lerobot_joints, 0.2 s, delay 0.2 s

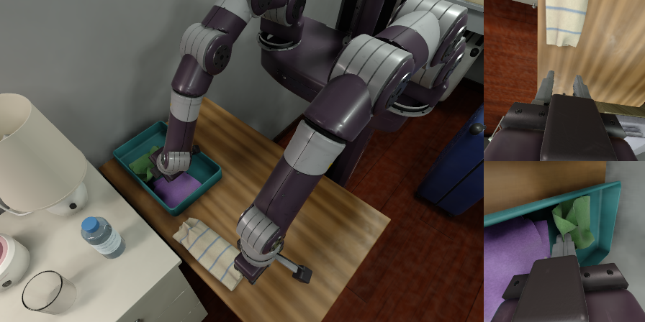R joints -4 62 41 51 -58 47 53, 499 -296 33, 0 -62 -79, 0 -79 62, 3. L joints -3 50 27 62 1 41 -88, 549 161 132, -1 -1 -100, -100 0 1, 40. Torso joints 812. Base. Camera 706 275 790, -43 -42 -80, -68 73 -2
{"right_j1.pos": -4.1, "right_j2.pos": 62.5, "right_j3.pos": 40.7, "right_j4.pos": 50.8, "right_j5.pos": -58.3, "right_j6.pos": 46.5, "right_j7.pos": 53.3, "right_grip.pos": 3, "left_j1.pos": -3.1, "left_j2.pos": 50.1, "left_j3.pos": 26.8, "left_j4.pos": 62.2, "left_j5.pos": 0.7, "left_j6.pos": 41.0, "left_j7.pos": -87.5, "left_grip.pos": 43, "t1.pos": 812.0, "forward.pos": 0.0, "left.pos": 0.0, "turn_left.pos": 0.0}

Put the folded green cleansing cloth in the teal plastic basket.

{"right_j1.pos": -4.6, "right_j2.pos": 63.1, "right_j3.pos": 40.6, "right_j4.pos": 50.5, "right_j5.pos": -58.0, "right_j6.pos": 46.6, "right_j7.pos": 53.6, "right_grip.pos": 4, "left_j1.pos": -3.1, "left_j2.pos": 50.2, "left_j3.pos": 26.8, "left_j4.pos": 62.1, "left_j5.pos": 0.7, "left_j6.pos": 41.0, "left_j7.pos": -87.5, "left_grip.pos": 43, "t1.pos": 812.0, "forward.pos": 0.2, "left.pos": 0.0, "turn_left.pos": 0.0}
